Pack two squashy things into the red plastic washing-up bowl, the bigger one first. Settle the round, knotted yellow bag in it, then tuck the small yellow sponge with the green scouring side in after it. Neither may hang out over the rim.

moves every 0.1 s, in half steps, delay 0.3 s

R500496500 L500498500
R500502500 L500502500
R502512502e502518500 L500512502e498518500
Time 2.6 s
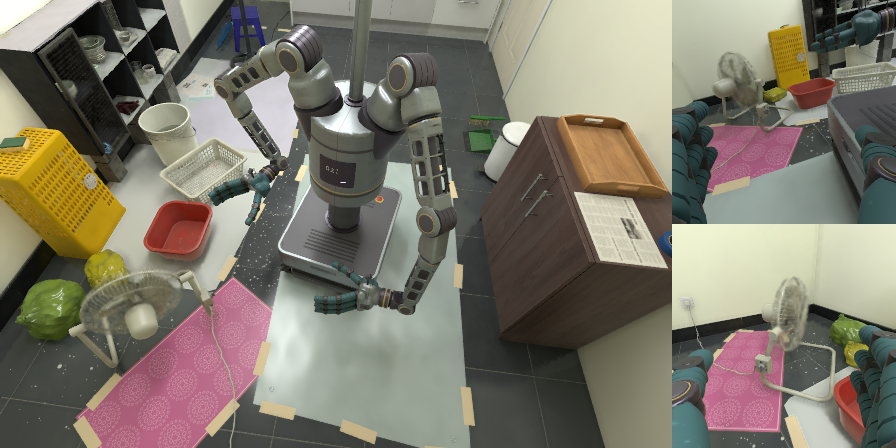C553 R391827515442512419419501558202t500381732i537616735m500616735r463616735e397717601 L511848428405509528530522593202t500620732i537383734m500383734r463383734e602734436

R502522502e500528500 L500520502e502526500
R502520502e500526500 L500520502e504524499
Le500512500
hold
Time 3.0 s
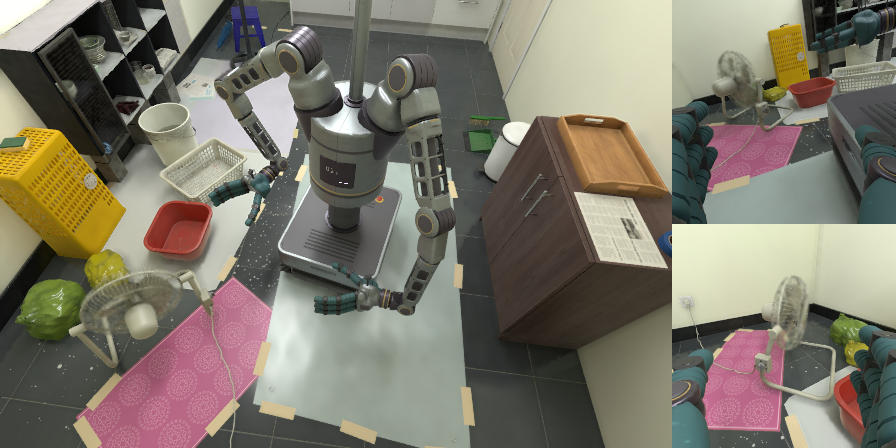C553 R391831515442512419419501558202t500381732i537616735m500616735r463616735e397720601 L511852428405509529530522593202t500620732i537383734m500383734r463383734e602737436

R500496500
hold
hold
hold
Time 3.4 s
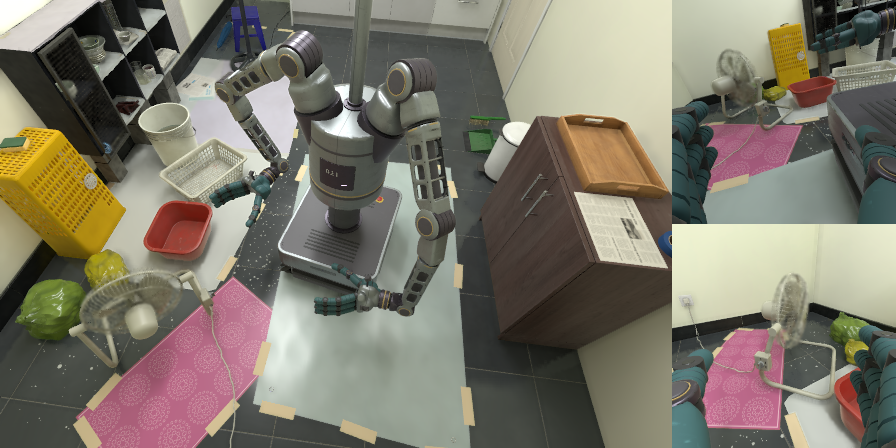C553 R391831515442512419419501558202t500381732i537616735m500616735r463616735e397721601 L511852428405509529530522593202t500620732i537383734m500383734r463383734e603738436

R493494504500502500500
R475490507500506500500
R451482512500512500500e485482497
R428474517502518500500e474474493
R408466520502522500500e468464492
R395460527502526502500e465458491
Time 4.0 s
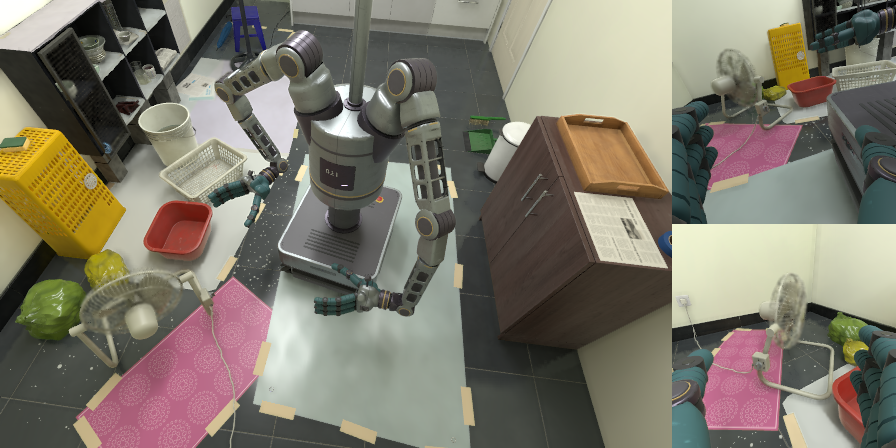C553 R387830516440512421421502561202t500381732i537616735m500616735r463616735e395719601 L511852428405509529530522593202t500620732i537383734m500383734r463383734e602738436

R384450533500530502500e463452489
R381442538500534502500e461444489
R380436542500538502500e461440487
R385430546500540502500e460436484
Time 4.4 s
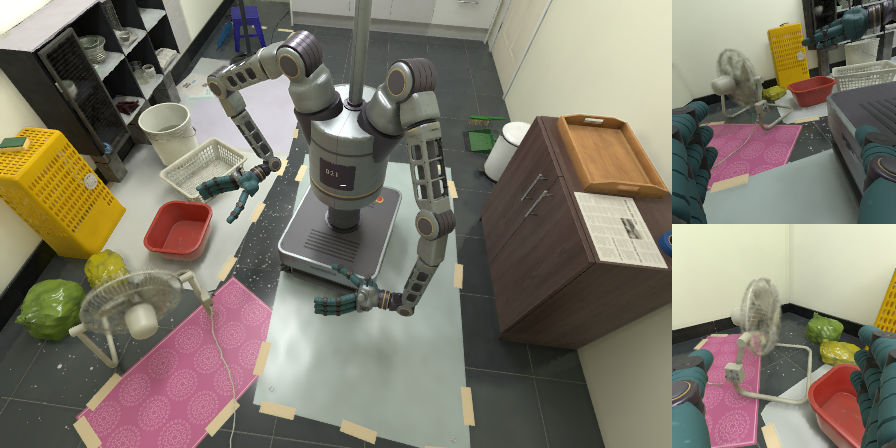C553 R363822522425514435434501575202t500381732i537616735m500616735r463616735e387710599 L511852428405509529530522593202t500620732i537383734m500383734r463383734e603738435

R393426546500538502500e462436483
R403424546500538502500e466436484
R415424544500536502500e470438482
R431426540500534502500e471440479
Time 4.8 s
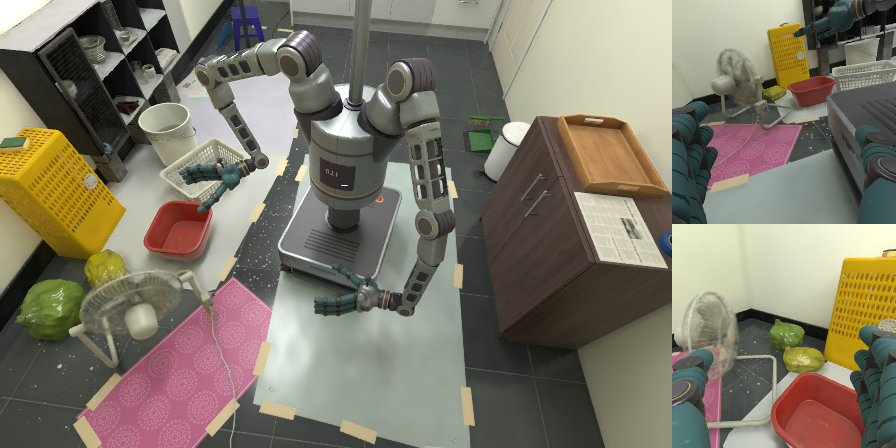C553 R341810531412514454454500589202t500381732i537616735m500616735r463616735e379695596 L511852428405509529530522593202t500620732i537383734m500383734r463383734e603738435

R444432538498530502500e475446478
R457438531498526502500e480454482
R467446527500522502500e485460485
R478456521500518502500e489472486
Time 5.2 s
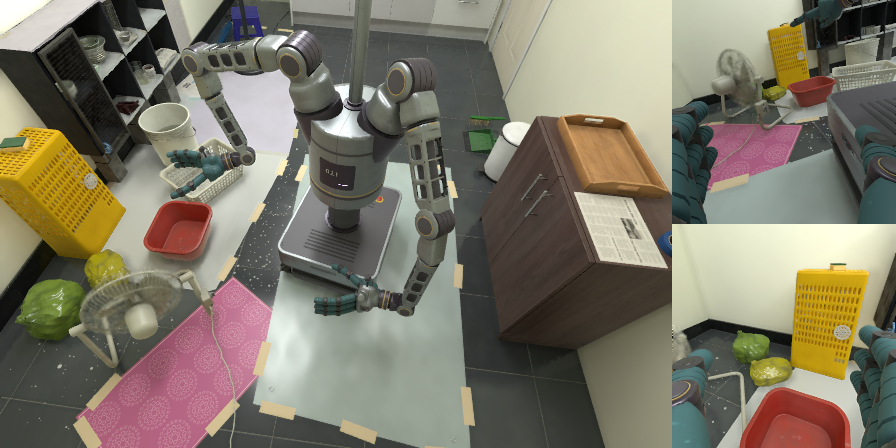C553 R322793542403515479479500598202t500381732i537617735m500617735r463617735e372680593 L511852428405509529530522593202t500620732i537383734m500383734r463383734e602738436

R485466515501512504500e492480489
R492480510501508504500e497496495
Re499502496
R500494502
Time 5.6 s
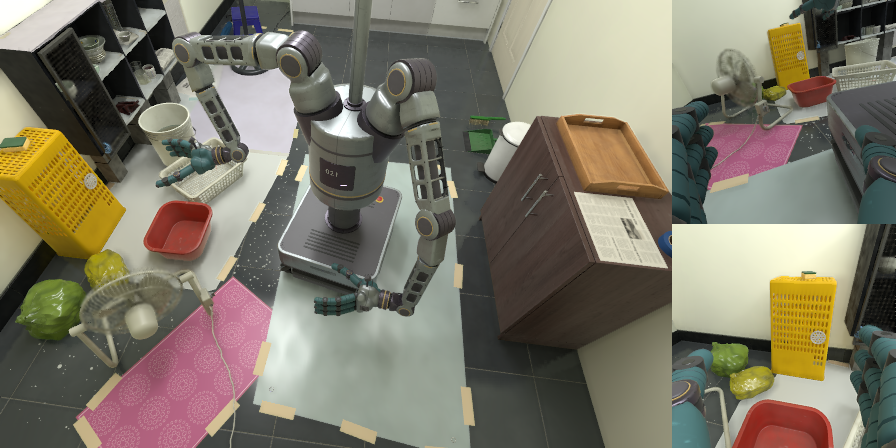C553 R317785546402515491491500600202t500381732i537617735m500617735r463617735e369672590 L511852428405509529530522593202t500620732i537383734m500383734r463383734e602738436

hold
hold
hold
R502496500
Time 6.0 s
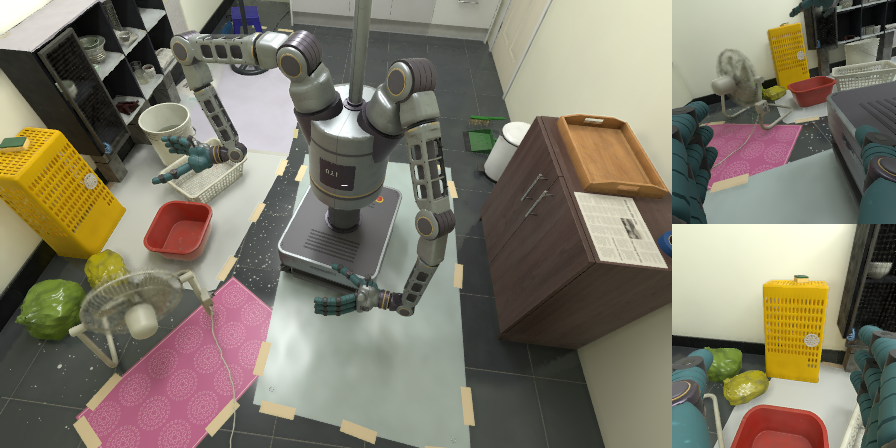C553 R316783547401514493493500600202t500381732i537617735m500617735r463617735e369672590 L511852428405509528530522593202t500620732i537383734m500383734r463383734e603738436

R502494500
R504492501
hold
hold
hold
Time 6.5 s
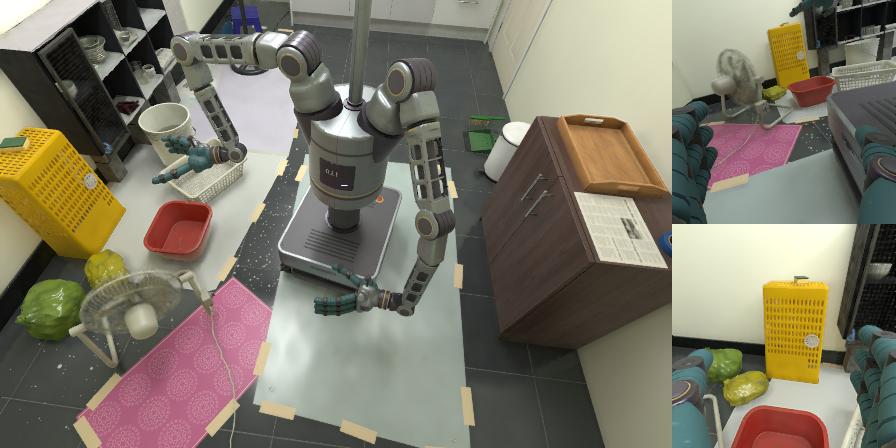C553 R316783547401514493493500600202t500381732i537617735m500617735r463617735e369672590 L511852428405509529530522593202t500620732i537383734m500383734r463383734e603738436

hold
L502496498
L500494492
L501490485498500500500
L500488478
L498484470496498499500
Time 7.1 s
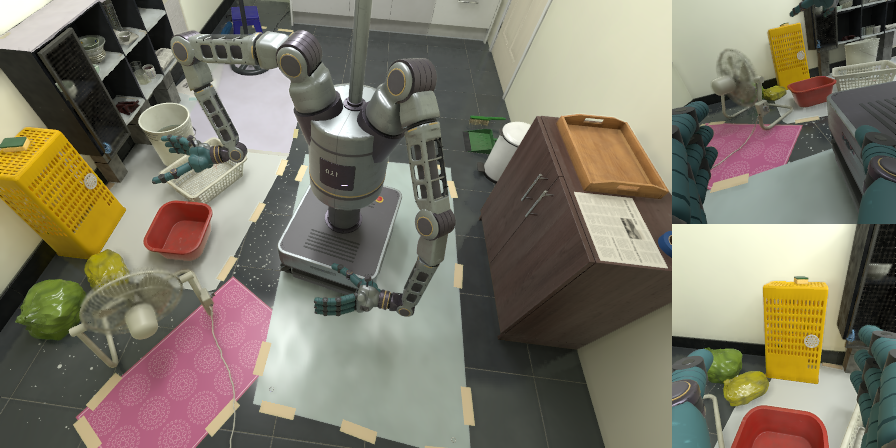C553 R316783547401514493493500600202t500381732i537617735m500617735r463617735e369672590 L511852427405509528530522593202t500620732i537383734m500383734r463383734e602738435

L496480462
L497476456496498499500
L496474448496498499500
L494468442494498499500
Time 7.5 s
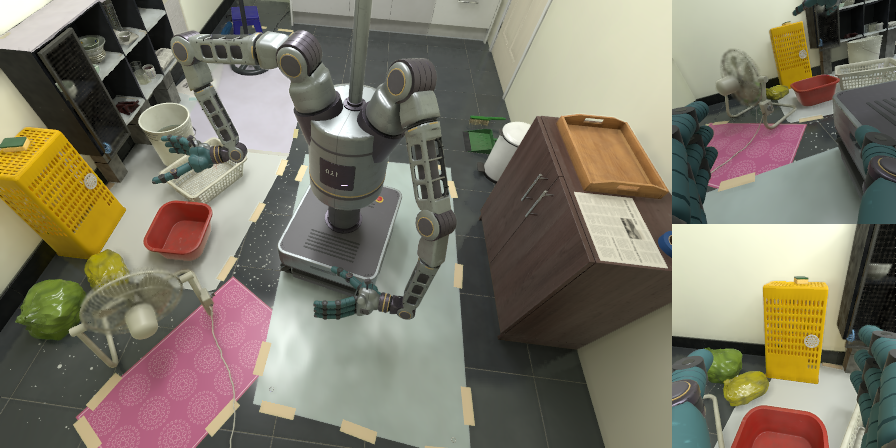C553 R316783547401514493493500600202t500381732i537617735m500617735r463617735e369672590 L510849421404510527529524593202t500620732i537383734m500383734r463383734e603735433

L492464438493500497500
L491462433493500497500
L484458432491500498500
L479460435489502496500
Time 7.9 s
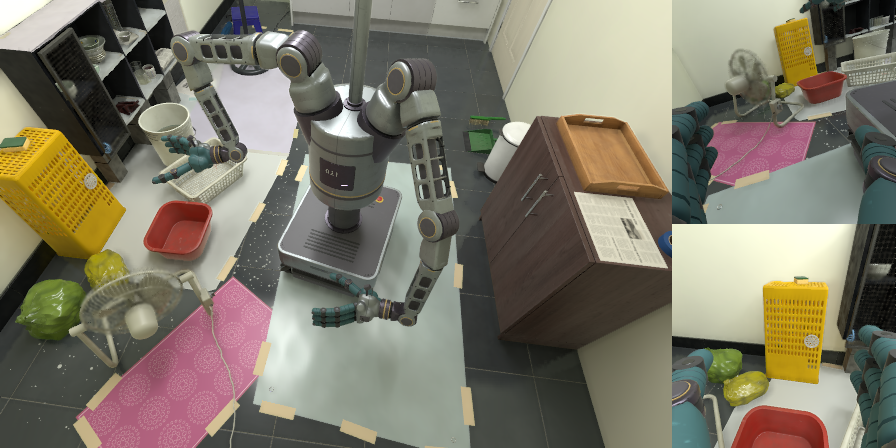C553 R316783547401514493493500600202t500381732i537617735m500617735r463617735e369672590 L509842407405513526529527592202t500620732i537383734m500383734r463383734e602729427

L471468449488506492500
L469484469489512488500
L469500496489516484500
L471516518486518482500
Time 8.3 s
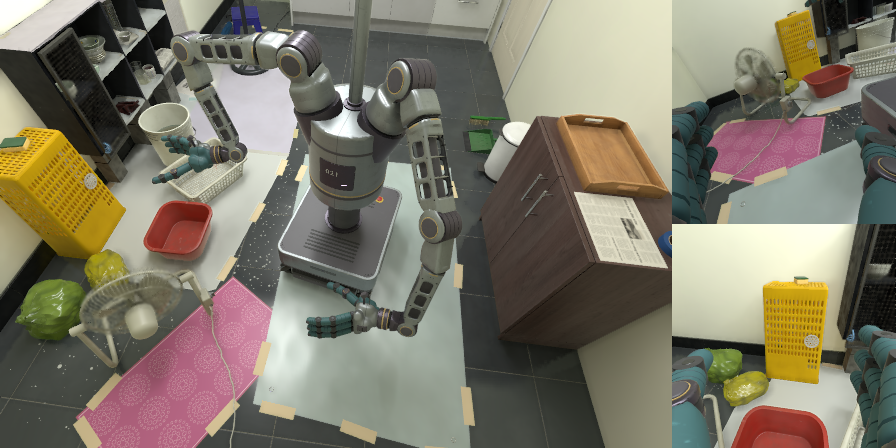C553 R316783547401514493493500600202t500381732i537617735m500617735r463617735e369672590 L503836394406520529534533588202t500620732i537383734m500383734r463383734e599721419

L476530531486522480500
L483536538486524480500
L491538538484526479500
L498540539481528477500
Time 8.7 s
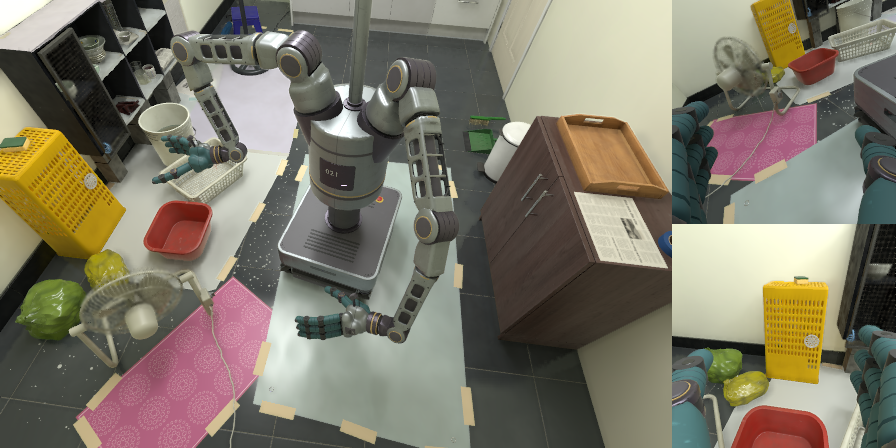C553 R316783547401514493493500600202t500381732i537617735m500617735r463617735e369672590 L498840398414533539549535580202t500620732i537383734m500383734r463383734e591713412

L505538534481530475500
L510538529479530476500
L516536521477532476500e428454476
L523532514475534476500e422452479
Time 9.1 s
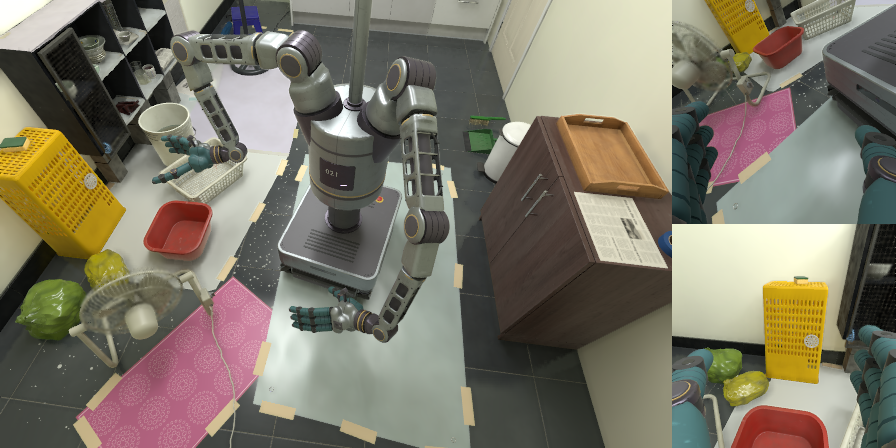C553 R316783547401514493493500600202t500381732i537617735m500617735r463617735e369672590 L498850406429550549569535564202t500620732i537383734m500383734r463383734e581706408

L527528505475534476500e421450483
L532524498473534477500e422450485
L535520489473536477500
L536512476471536479500
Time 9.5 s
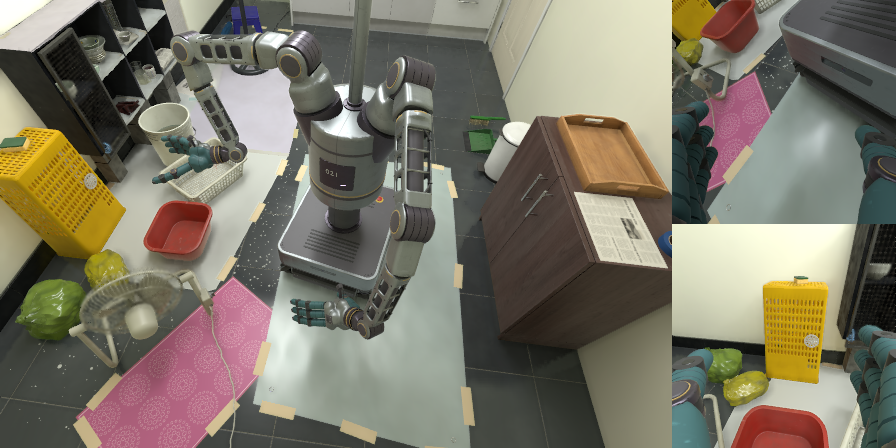C553 R316783547401514493493500600202t500381732i537617735m500617735r463617735e369672590 L503859409451569553586532539202t500620732i537383735m500383735r463383734e567697404

L538506466469538480500
L537500460469538480500e411448502
L531494453468538482500e407448506
L527492454468540484500e411450512
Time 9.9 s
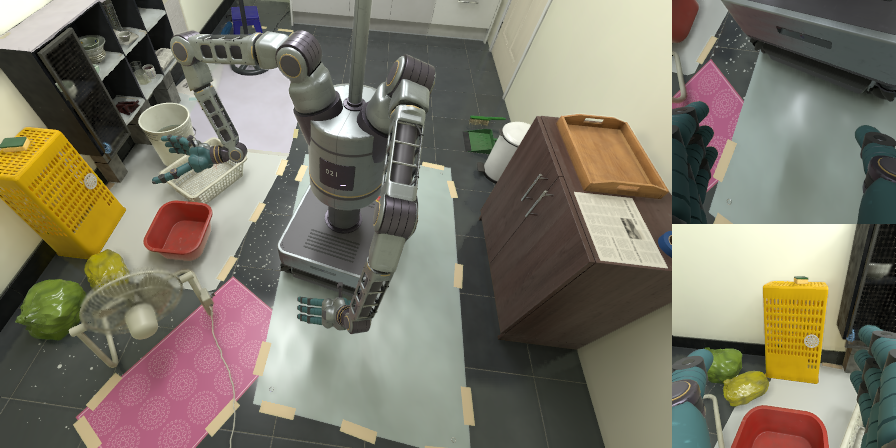C553 R316783547401514493493500600202t500381732i537617735m500617735r463617735e369672590 L513864404477586545597523505202t500620732i537383735m500383735r463383735e552686402

L525490454467544488500e412448518
L522488459465548491500e411450522
L524484465465550491500e411454526
L526476466465552489500e412454530
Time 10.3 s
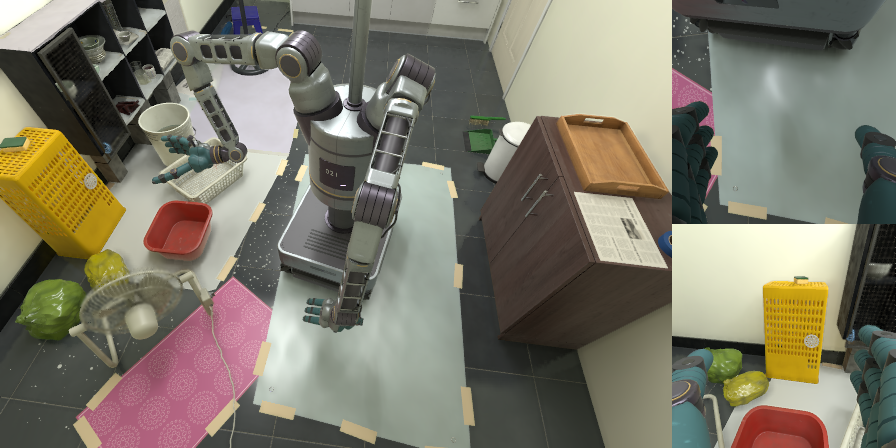C553 R316783547401514493493500600202t500381732i537617735m500617735r463617735e369672590 L519863394494595530596513476202t500620732i537383735m500383735r463383735e536675403

L529466464465552489500e413454534
L531456459465552487500
L532448455466552484500
L531436449468550482500
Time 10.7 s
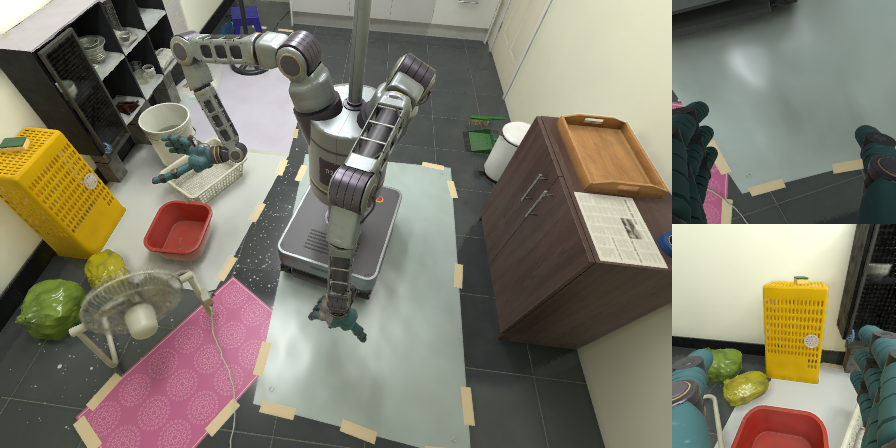C553 R316783547401514493493500600202t500381732i537617735m500617735r463617735e369672590 L524859385506600504580498440202t500620732i537383735m500383735r463383735e521664408

L538426445467548480500e420464549
Re500502498 L547414438467544478500e430464547
L561402427465536476500e438466545
L570388413463528479500e442472544
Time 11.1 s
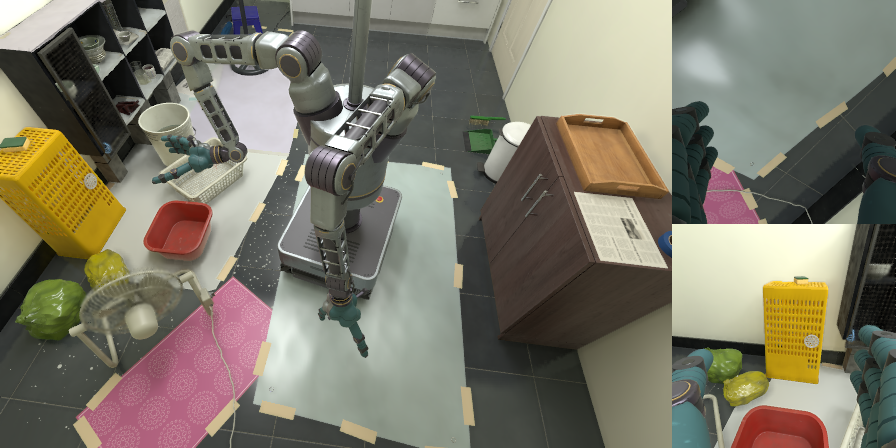C553 R316783547401514493493500600202t500381732i537617735m500617735r463617735e369672590 L531846373513596476551473418202t500620732i537383735m500383735r463383735e507654415

R502496500 L579376407463522479500e449478541
L579364405462518483500e455478538
L574362414462516485500e456486537
L564356420463516489500e455490540
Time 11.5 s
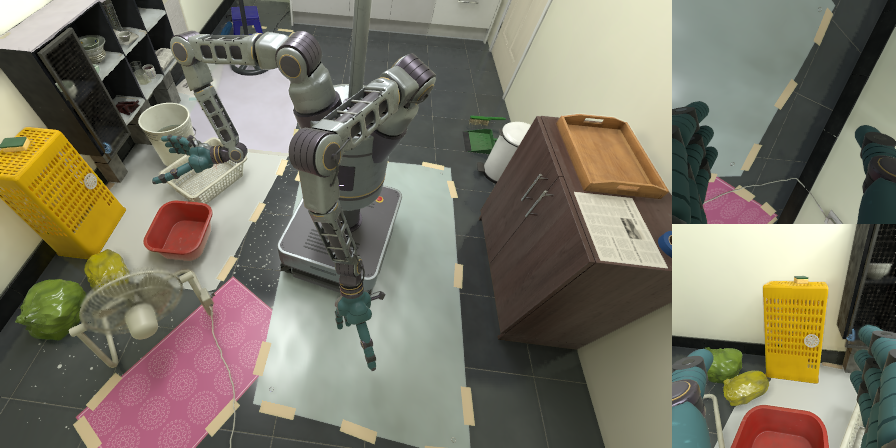C553 R316782547401513493493500600202t500381732i537617735m500617735r463617735e369672590 L545822355517584449526446420202t500620732i537383735m500383735r463383735e499645421

L551356431465514491500e460492536
L541358441467514490500e462496536
L533360451468514492500e464498534
L525368460470514494500e467502531
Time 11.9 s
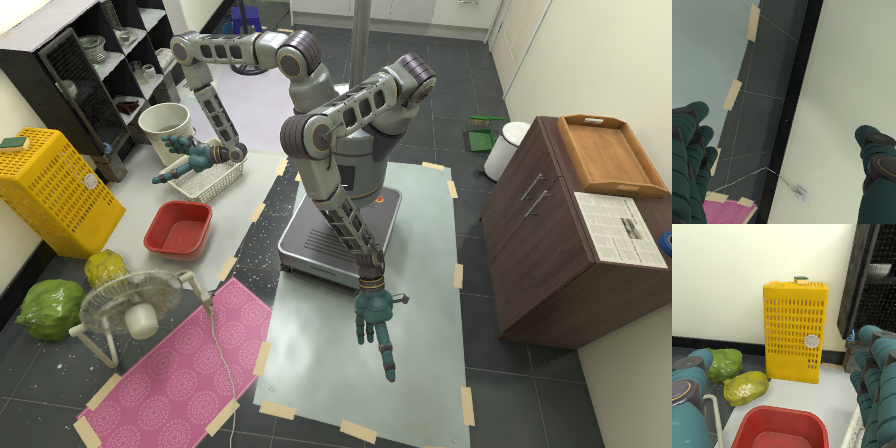C553 R316783547401514493493500600202t500381732i537617735m500617735r463617735e369672590 L558789335513567427510425434202t500620732i537383735m500383735r463383735e494638426

L518370470473514495500e471496528
L512380479475512497500e471498528
L507386484477512498500e475500526
L504396489479512498500e482502520
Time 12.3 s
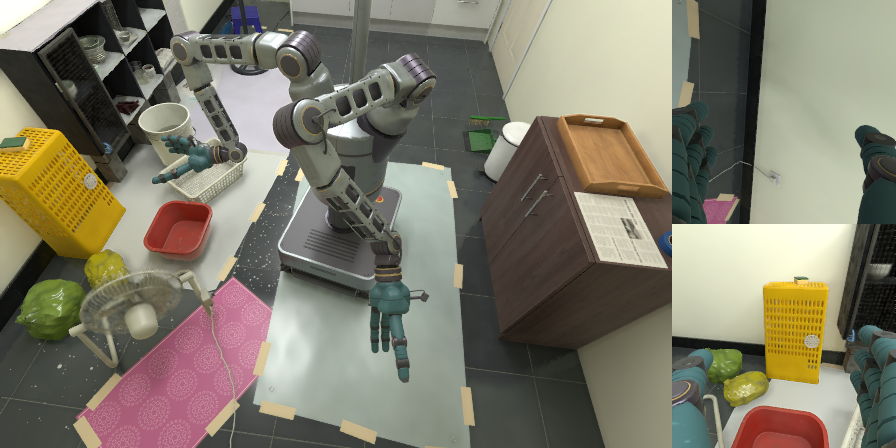C553 R316783547401514493493500600202t500381732i537617735m500617735r463617735e369672590 L562764328507554416502416446202t500619732i537383735m500383735r463383735e490633431

L503404493482512500500e483502518
L502412498482510500500e485502515
L500422502484508501500e485502515
L499432504486508501500e486504513
